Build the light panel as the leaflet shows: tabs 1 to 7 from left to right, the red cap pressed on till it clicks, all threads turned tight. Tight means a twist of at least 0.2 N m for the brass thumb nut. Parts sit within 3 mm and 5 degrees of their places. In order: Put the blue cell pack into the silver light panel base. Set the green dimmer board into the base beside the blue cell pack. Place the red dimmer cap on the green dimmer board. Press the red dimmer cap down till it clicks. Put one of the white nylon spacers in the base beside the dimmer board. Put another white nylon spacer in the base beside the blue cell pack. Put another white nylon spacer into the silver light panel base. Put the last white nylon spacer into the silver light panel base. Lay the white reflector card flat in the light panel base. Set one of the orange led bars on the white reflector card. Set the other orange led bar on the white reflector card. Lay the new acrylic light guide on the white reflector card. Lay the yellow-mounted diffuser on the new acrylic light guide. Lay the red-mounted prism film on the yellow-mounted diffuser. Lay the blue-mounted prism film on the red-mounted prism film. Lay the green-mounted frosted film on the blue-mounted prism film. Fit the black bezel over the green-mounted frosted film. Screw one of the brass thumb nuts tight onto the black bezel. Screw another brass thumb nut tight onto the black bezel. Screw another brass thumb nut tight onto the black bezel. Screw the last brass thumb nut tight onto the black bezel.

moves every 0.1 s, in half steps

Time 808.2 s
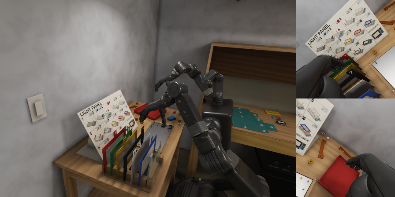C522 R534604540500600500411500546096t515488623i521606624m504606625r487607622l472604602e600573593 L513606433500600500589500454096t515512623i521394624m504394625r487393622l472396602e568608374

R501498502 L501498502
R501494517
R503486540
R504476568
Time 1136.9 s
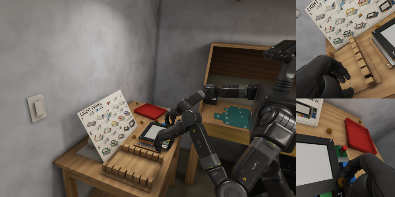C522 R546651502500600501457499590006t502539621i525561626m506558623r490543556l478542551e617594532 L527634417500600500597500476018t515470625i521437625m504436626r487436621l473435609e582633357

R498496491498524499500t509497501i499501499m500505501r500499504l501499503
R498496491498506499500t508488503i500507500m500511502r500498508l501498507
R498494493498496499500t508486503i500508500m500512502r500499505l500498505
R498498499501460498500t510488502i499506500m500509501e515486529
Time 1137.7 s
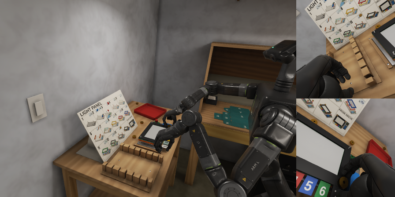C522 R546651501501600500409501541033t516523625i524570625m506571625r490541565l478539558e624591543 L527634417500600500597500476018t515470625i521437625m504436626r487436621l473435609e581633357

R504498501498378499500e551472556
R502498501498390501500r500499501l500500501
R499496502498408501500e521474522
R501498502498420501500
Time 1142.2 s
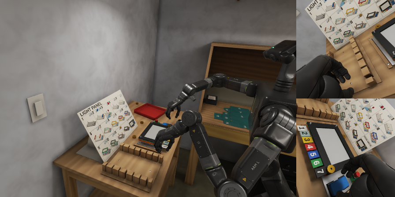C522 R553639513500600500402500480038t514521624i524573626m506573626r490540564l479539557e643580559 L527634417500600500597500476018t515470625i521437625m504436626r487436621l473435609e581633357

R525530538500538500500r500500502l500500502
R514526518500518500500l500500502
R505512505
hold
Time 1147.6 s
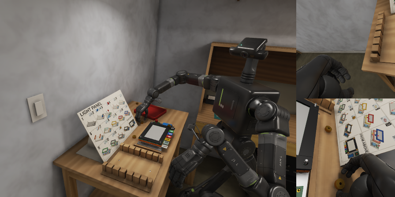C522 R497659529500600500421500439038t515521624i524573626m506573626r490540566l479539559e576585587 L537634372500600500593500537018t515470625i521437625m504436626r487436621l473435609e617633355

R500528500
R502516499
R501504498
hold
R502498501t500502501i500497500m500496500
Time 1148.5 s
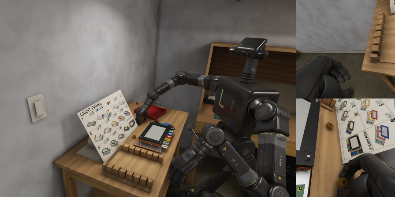C522 R497663529500600500421500439020t515528625i524563626m506563626r490540566l479539559e575587586 L537634372500600500593500537018t515470625i521437625m504436626r487436621l473435609e617633355

Rt501504498i499498499m500497498
Rt501511496i498494498m500492496r500501498l500500498
Rt502516494i498493497m499491495r500500497l501500497
Rt501514496i499495498m499493497
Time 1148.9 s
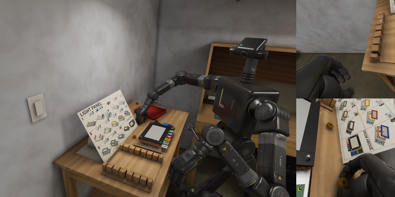C522 R497663529500600500421500439018t515529624i523562625m506562625r490540564l479539558e575587586 L537634372500600500593500537018t515470625i521437625m504436626r487436621l473435609e617633355

Rt501514496i499494498m500492497r500500497l501501497
Rr500500497
Rl500500498
Rr500500497l500500498
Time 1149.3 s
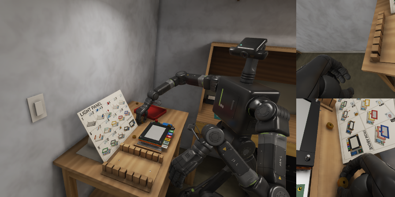C522 R497663529500600500421500439018t515529624i523562625m507562625r490540561l479540554e575587586 L537634372500600500593500537018t515470625i521437625m504436626r487436621l473435609e617633355

hold
R501482496500498500500m499492497r500501497l500501498e496488499
R502452494
R500432471500490500500
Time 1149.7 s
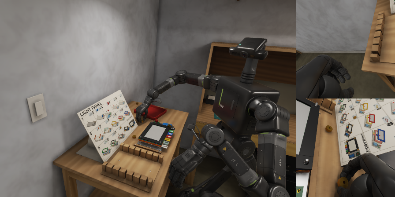C522 R497658528500600500422500438018t515529624i523562625m506562625r490541558l479540552e575585586 L537634372500600500593500537018t515470625i521437625m504436626r487436621l473435609e617633355

R502434434500476500500t500514496r500501499l500501499
R503450399500464500500
R501462384500460500500
R500470380500458500500r499501499e441498444
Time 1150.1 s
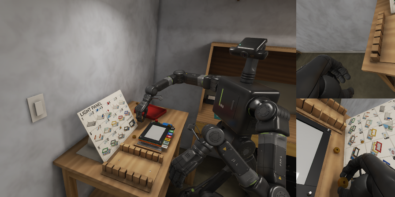C522 R497649509500600500438500421018t515529624i523562625m506562625r490542557l478541551e569583581 L537634372500600500593500537018t515470625i521437625m504436626r487436621l473435609e617633355

R500474380500458500500e437496435
R502474382500458500500
R504474383500458500500
R504472381500456500500
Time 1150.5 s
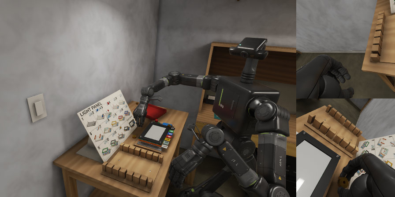C522 R497644486500600500463500407018t515529624i523562625m506562625r490542556l478541551e557583568 L537634372500600500593500537018t515470625i521437625m504436626r487436621l473435609e617633355

R504474383500458500500e448502411
R502484397500462500500e456504413
R501502423498472501500t501516495i500493498m500491496r500501499e469510431
R502512455498484501500t501518495i499492498m500490496e481512455
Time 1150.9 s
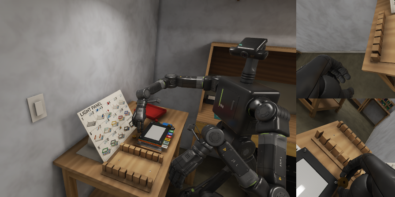C522 R497643468500600500486500401018t515529624i524562625m506562625r490543556l478541551e548584552 L537634371500600500593500537018t515470625i521437625m504436626r487436621l473435609e617633355

R503510482t501520494i499491498m499489496e491510479
R502500499500498500500t500514496i499495498m499492497
hold
hold
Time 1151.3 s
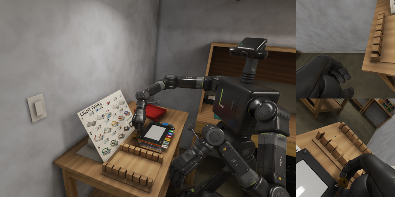C522 R497643466500600500487500401018t514530624i524562625m506563626r490543556l478541551e547585549 L537634372500600500593500537018t515470625i521437625m504436626r487436621l473435609e617633355

hold
hold
R501502502499500502500
R503506503
R503510503498500501500
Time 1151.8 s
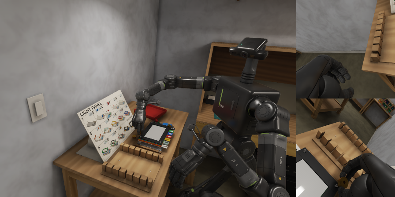C522 R497644466500600500487500401018t514530624i524562625m506563626r490543556l478541551e547586549 L537634372500600500593500537018t515470625i521437625m504436626r487436621l473435609e617633355

R503510503498500501500
R503510503
R503508503499500502500
R501508502
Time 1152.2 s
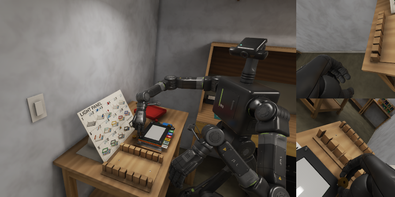C522 R497647467499600499487499401018t514530624i524562625m506563626r490543556l478541551e548587550 L537634372500600500593500537018t515470625i521437625m504436626r487436621l473435609e617633355

R501508502498500501500
R501510502
R502510501
R502510501
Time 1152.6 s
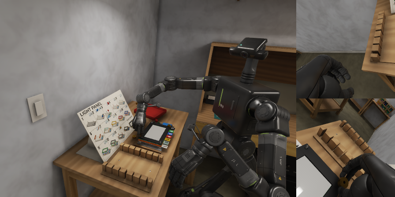C522 R497648467498600498487498401018t514530624i524562625m506563626r490543556l478541551e548589550 L537634372500600500593500537018t515470625i521437625m504436626r487436621l473435609e617633355

R502508501
hold
Rt502515496i499494499m500491496
R502498501t502518495i499493499m500489496
Ri499493498
